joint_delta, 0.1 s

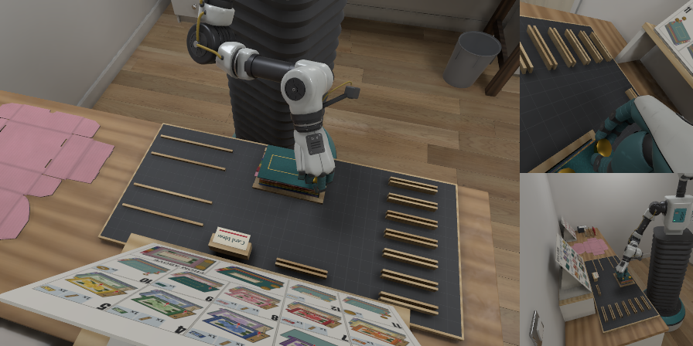R joints -3 29 107 5 -74 44, 427 -420 76, 1 1 -100, 82 -57 0, 16, tips 16 29 124, 24 58 125, 6 61 126, -10 41 57, -22 42 51. Torso joints 428. Base. Camera 600 -789 725, -37 38 -85, 75 66 -3

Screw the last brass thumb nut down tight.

R590387420294345706485t501518495i498492497m499490496r500502499l501499501 B500500500
